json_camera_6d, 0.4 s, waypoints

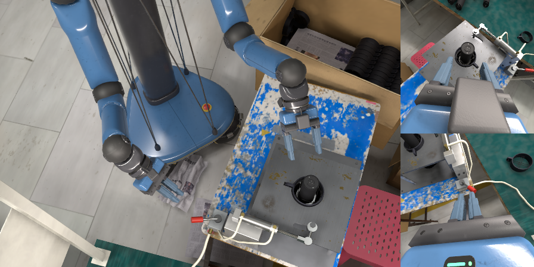R -68 176 1225, 67 61 42, -50 79 -35, 12. L 288 50 1189, 22 94 25, -97 23 -1, 66. Camera 2092, -9 -45 -89
{"right": {"position": [-0.068, 0.176, 1.225], "rotation": [0.543, -0.027, -0.839, -0.501, 0.792, -0.350], "gripper": 0.012}, "left": {"position": [0.288, 0.050, 1.189], "rotation": [0.063, 0.243, -0.968, -0.974, 0.228, -0.006], "gripper": 0.066}}

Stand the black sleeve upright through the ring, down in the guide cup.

{"right": {"position": [-0.068, 0.176, 1.225], "rotation": [0.543, -0.027, -0.839, -0.501, 0.792, -0.350], "gripper": 0.012}, "left": {"position": [0.285, 0.039, 1.183], "rotation": [0.064, 0.244, -0.968, -0.974, 0.227, -0.007], "gripper": 0.066}}
